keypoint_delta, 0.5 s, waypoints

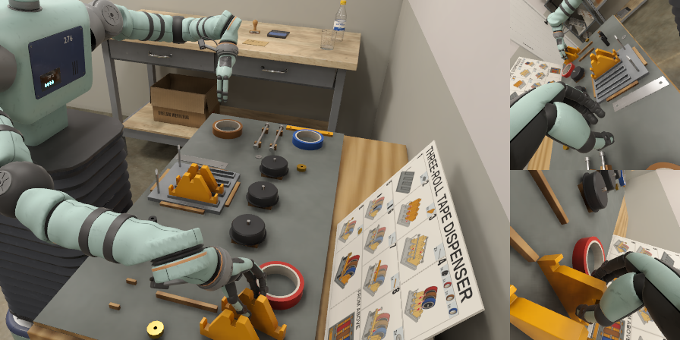R 24 557 443, 42 88 -23, 48 0 88, 28, tips 12 19 104, 20 59 105, 5 60 105. L -73 447 1091, 0 100 0, -7 0 100, 22, tips 13 -22 105, 20 -56 105, 5 -57 105. Base. Camera 621, 3 54 84, 100 -5 0

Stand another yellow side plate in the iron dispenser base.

R500503500504500509495500491t500505500i500495500m500495500 L500500500499500505500500496t500500500i500500500m500500500 B500500500
